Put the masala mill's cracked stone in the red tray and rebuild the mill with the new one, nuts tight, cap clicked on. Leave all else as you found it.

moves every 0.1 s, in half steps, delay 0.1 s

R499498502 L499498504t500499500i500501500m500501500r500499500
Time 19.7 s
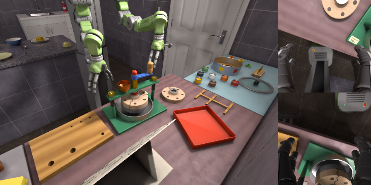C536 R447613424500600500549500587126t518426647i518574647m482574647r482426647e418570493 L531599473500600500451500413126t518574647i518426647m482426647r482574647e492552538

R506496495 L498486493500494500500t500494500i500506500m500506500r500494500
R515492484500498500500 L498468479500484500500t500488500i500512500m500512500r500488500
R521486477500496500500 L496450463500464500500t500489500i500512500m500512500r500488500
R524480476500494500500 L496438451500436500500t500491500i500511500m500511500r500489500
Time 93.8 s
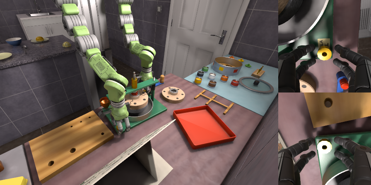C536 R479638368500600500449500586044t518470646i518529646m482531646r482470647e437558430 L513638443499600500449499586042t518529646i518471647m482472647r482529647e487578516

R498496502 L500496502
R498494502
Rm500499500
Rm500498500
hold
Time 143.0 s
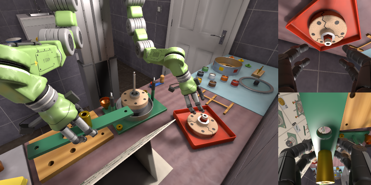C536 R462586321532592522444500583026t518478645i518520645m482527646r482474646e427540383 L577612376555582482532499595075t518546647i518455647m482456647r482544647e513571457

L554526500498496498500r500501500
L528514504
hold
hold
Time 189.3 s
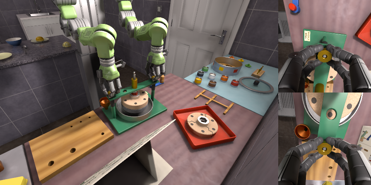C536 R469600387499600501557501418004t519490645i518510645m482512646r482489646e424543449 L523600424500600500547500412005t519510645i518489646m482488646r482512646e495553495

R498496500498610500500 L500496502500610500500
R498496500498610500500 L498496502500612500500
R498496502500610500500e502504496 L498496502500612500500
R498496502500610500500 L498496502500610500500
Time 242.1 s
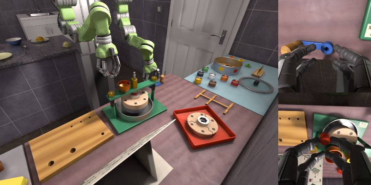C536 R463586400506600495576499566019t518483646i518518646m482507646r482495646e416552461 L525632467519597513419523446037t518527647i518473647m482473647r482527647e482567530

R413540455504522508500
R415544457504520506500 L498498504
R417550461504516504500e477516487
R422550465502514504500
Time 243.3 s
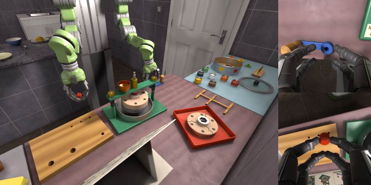C536 R431604384500600500587500549019t518483646i518518646m482507646r482495646e408560456 L525632468519597513419523446037t518527647i518473647m482473647r482527647e482567530

L502500502
R502498504
hold
R500498504
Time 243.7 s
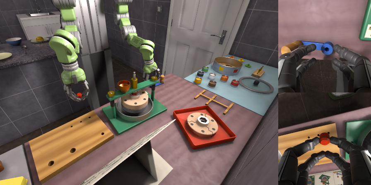C536 R432604384500600500587500549019t518483646i518518646m482507646r482495646e408560456 L525632468519597513419523446037t518527647i518473647m482473647r482527647e482567530

hold
hold
L500512502
L500526502500500502500
L500534502
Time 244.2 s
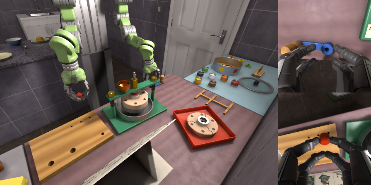C536 R431604385500600500587500549019t518483646i518518646m482507646r482495646e408560456 L525634468519597513419523446037t518527647i518473647m482473647r482527647e482568530

L500532502
L498526504
L498518502
hold
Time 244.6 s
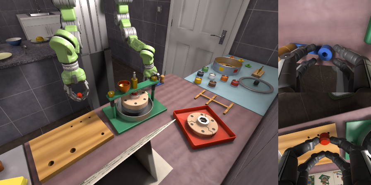C536 R432604384500600500587500549019t518483646i518518646m482507646r482495646e408560456 L525641468518597513419522446037t518527647i518473647m482473647r482527647e482570529

hold
L500498502
hold
Lt500497500i500503500m500503500r500497500
L500500502t500495500i500505500m500505500r500495500
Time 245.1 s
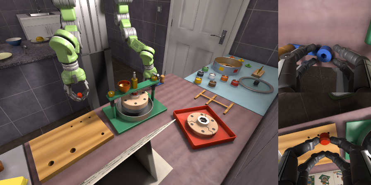C536 R431604384500600500587500549019t518483646i518518646m482507646r482495646e408560456 L525641468518597513419522446037t518527647i518473647m482473647r482527647e482570529

Lt500495500i500505500m500505500r500495500
L500500502t500495500i500505500m500505500r500495500
Lt500495500i500505500m500505500r500495500
Lt500495500i500505500m500505500r500495500
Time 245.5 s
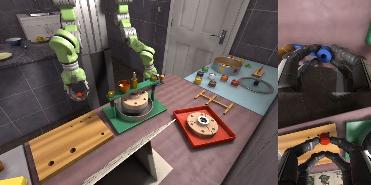C536 R431604384500600500587500549019t518483646i518518646m482507646r482495646e408560456 L526642468518597513419522446024t518519647i518480647m482480647r482520647e482570529

Lt500495500i500505500m500505500r500495500
Lt500495500i500505500m500505500r500495500
Lt500495500i500505500m500505500r500495500
Lt500500499i500506500m500500499r500499500
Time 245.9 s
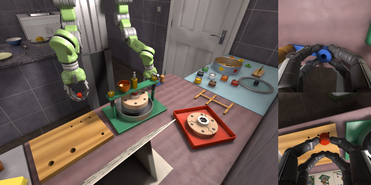C536 R431604384500600500587500549019t518483646i518518646m482507646r482495646e408560456 L525641468518597513419522446014t518515647i518485648m482483647r482516647e482570529

Lt500496498i500505498m500506498r500495498
Lt500492496i500510495m500512495r500489495
Lt500488496i500515493m500517494r500483493
hold
Lm500515494
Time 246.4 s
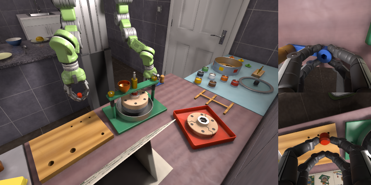C536 R432604384500600500587500549019t518483646i518518646m482507646r482495646e408560456 L526642468518597513419522446010t519513646i518487646m482486646r482514646e482570529

Lt500490496i500514494
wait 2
L498484502
L498468502
L496446494
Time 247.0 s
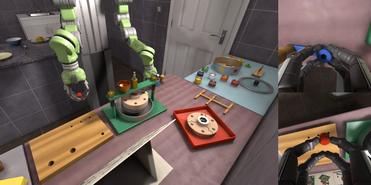C536 R432604384500600500587500549019t518483646i518518646m482507646r482495646e408560456 L525640468518598513419522446010t519512646i518487646m482486646r482514646e482569530

L491428485
L484412467
L477408451
L472408442
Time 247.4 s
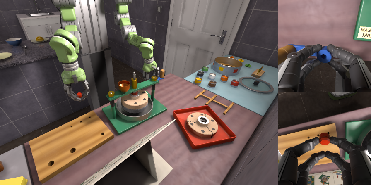C536 R432604385500600500587501549019t518483646i518518646m482507646r482495646e408560456 L524626464518598512419522446010t519512646i518487646m482486646r482514646e482565527

L470410440500498500500
L470414438
L468414436
L468414434
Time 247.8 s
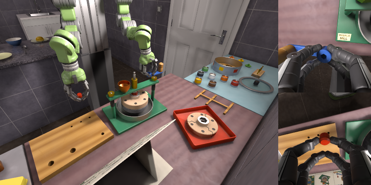C536 R432604384500600500587501549019t518483646i518518646m482507646r482495646e408560456 L517605448518598513419522445010t519512646i518487646m482486646r482514646e483552513

L468418434500498500500
L466422432
L465424428
L463430424
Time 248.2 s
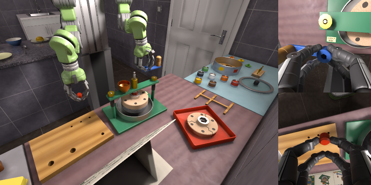C536 R431604384500600500587501549019t518483646i518518646m482507646r482495646e408560456 L510590435518597513420522444010t519512646i518487646m482486646r482514646e483542502

Re502498498 L461438420e491448418
Re502496498 L456448415e489452415
L456458415498498498500
L463472428
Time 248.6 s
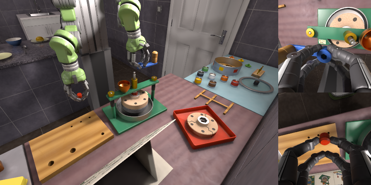C536 R431604384500600500587501549019t518483646i518518646m482507646r482495646e408560456 L502578417518597514420523444010t519512646i518487646m482486646r482514646e481530485

L473484448
L486492475
hold
hold
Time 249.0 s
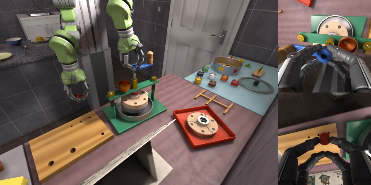C536 R431604384500600500587500549019t518483646i518518646m482507646r482495646e408560456 L495574405518597514421523444010t519512646i518487646m482486646r482514646e478522473

L502498506
hold
hold
L498506502502500500500
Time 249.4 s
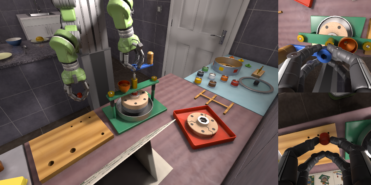C536 R432604385500600500587501549019t518483646i518518646m482507646r482495646e408560456 L496574405518597513421522444010t519512646i518487646m482486646r482514646e478523474

L498514502
L500516502502502498500
L502516504
L500516506
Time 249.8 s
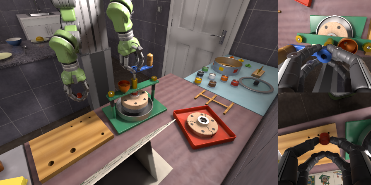C536 R431604384500600500587500549019t518483646i518518646m482507646r482495646e408560456 L496578404519597514420524445010t519512646i518487646m482486646r482514646e478524473

L500516506t499491496i501515494m501515494r501485494
L500514504
L500516504
L498518506i501515493m501515493r501485494
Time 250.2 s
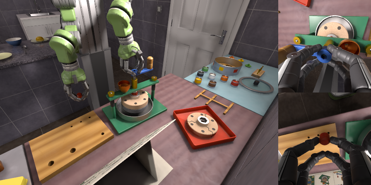C536 R431604384500600500587500549019t518483646i518518646m482507646r482495646e408560456 L496581404519597514420524444010t519512646i518487646m482486646r482514646e478527473

L500518506i501515493m501515493r501485494
L500516504i501515493m501515493r501485494
L500514504i501514494m501515494r501485494
Li501514494m501515494r501485494
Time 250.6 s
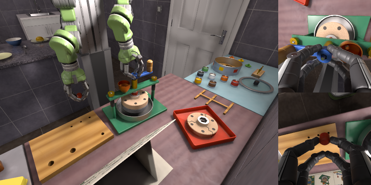C536 R431604384500600500587500549019t518483646i518518646m482507646r482495646e408560456 L496586404519597515420524444010t519513646i518487646m482486646r482514646e478530473

Li501514494m501515494r501485494
Li501514494m501515494r501485494
Li501514494m501515494r501485494
L500500506t499493498i501511496m501511496r501489496
Lt500498499i500504499m500504499r500496499
L500498504t500501500i500499500m500499500r500501500
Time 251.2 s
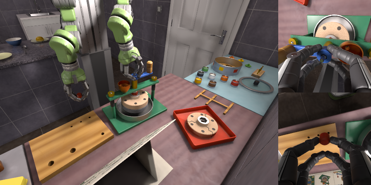C536 R431604384500600500587500549019t518483646i518518646m482507646r482495646e408560456 L496587404519597514420524444010t518513646i518486646m482486646r482514646e478530473

Lt500501500i500499500r500501500
Lt500502500i500499500m500499500r500502500
Lt500503500i500498499m500499499r500503500
Lt500507500i500495499m500495499r500507500
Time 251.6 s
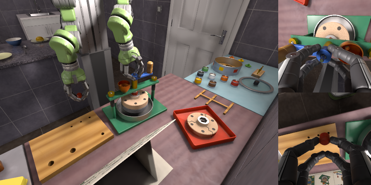C536 R431604384500600500587500549019t518483646i518518646m482507646r482495646e408560456 L496586404519597514420524445014t519514646i518484647m482483647r482516646e478530473

Lt500514500i500488499m500488499r500513500
Lt500510500i500487500m500487500r500510500
Lm500489500r500505500
Li500498500m500498500
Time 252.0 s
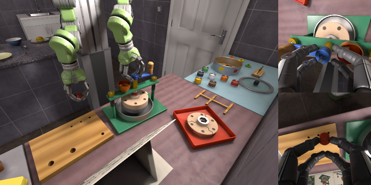C536 R431604384500600500587500549019t518483646i518518646m482507646r482495646e408560456 L496587404519597515420524445038t519527646i518473646m482472646r482526646e478530473

L501496508m500502500
hold
L501498508
hold
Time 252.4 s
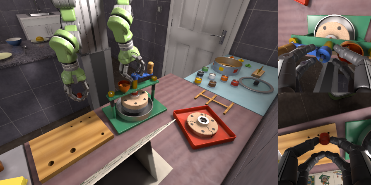C536 R431604384500600500587500549019t518483646i518518646m482507646r482495646e408560456 L496586405519597514420524444039t519527646i518472646m482472646r482527646e478530473

hold
hold
R516484507 L500478504
R535468512 L502456506
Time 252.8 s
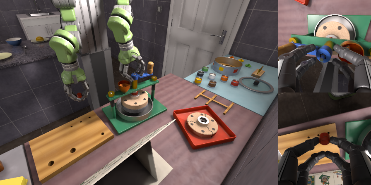C536 R433603385500600500587500549019t518483646i518518646m482507646r482495646e408559456 L496585405519597515420524445038t519527646i518472646m482473646r482527646e478530473

R553452519494496496500 L515440511500498502500
R570442526490492493500 L529438518498494502500
R580438527487488491500 L548440527496490504500
R582440527487488491500 L560448536496486506500
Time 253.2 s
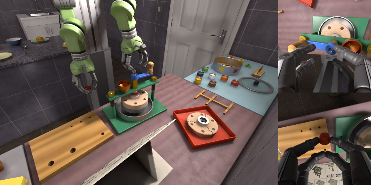C536 R447592388504600493585500553019t518483646i518518646m482507646r482495646e412555458 L501572407517598514422522441038t519527646i518472646m482473646r482527646e482522475

R584446527485486489500 L573462545494480506500
R586450527483486487500 L582476555494476506500
R588454528485484485500 L582486563493474508500
R588458528485484485500 L580494565491472509500
